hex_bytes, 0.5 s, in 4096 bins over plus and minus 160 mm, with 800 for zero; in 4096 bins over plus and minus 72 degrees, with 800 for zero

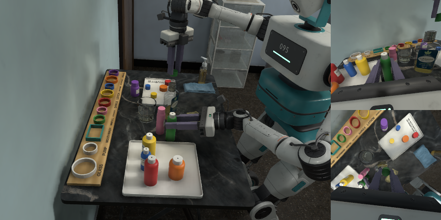R 69 499 1018, 0 100 1, 76 0 65, 29. L 60 626 835, -95 24 19, 20 0 98, 34. Base. Camera 710, 4 56 82, 100 -7 0

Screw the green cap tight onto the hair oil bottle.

4F55548227FD7FF298DE2800800800800800800D00800800800
